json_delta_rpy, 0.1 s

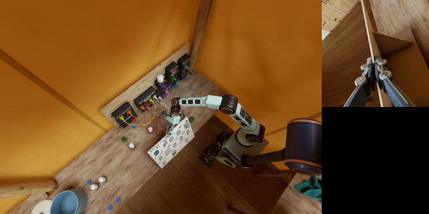R 452 423 280, -36 67 -65, 87 -2 -49, 2. Base. Camera 264 626 1453, 31 -26 -91, -68 -73 -3

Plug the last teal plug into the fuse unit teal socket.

{"arm": {"position": {"x": 7.3, "y": 20.2, "z": 2.8}, "rotation": {"roll": 0.2, "pitch": 0.3, "yaw": -0.4}, "grip": 0.00}}
